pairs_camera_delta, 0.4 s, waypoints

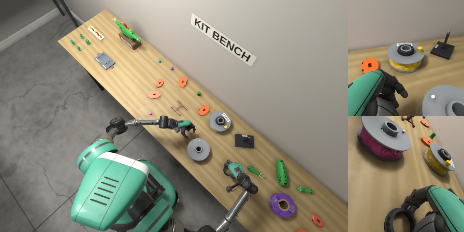R 345 344 1160, 1 36 93, -29 -89 35, 52, tips 15 14 124, 24 81 125, 6 82 125, -10 40 61, -21 40 55. L 106 115 1184, 41 72 56, -74 62 -25, 29, tips 15 -16 124, 15 -77 125, 6 -44 74, -10 -40 66, -21 -39 59. Base. Camera 1228, -1 -36 -93

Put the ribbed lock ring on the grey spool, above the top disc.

R: position x=+0 y=-2 z=-6 grip=-15 thumb thumb_x=+1 thumb_y=+25 thumb_z=-5 index index_x=-1 index_y=-15 index_z=-2 middle middle_x=+0 middle_y=-13 middle_z=-3 ring ring_x=+0 ring_y=+1 ring_z=-4 little little_x=+0 little_y=+1 little_z=-3 | L: thumb thumb_x=+0 thumb_y=+0 thumb_z=+0 index index_x=+0 index_y=+0 index_z=+0 middle middle_x=+0 middle_y=+0 middle_z=+0 ring ring_x=+0 ring_y=+0 ring_z=+0 little little_x=+0 little_y=+0 little_z=+0 | base forward=+0 left=+0 turn_left=+0.0
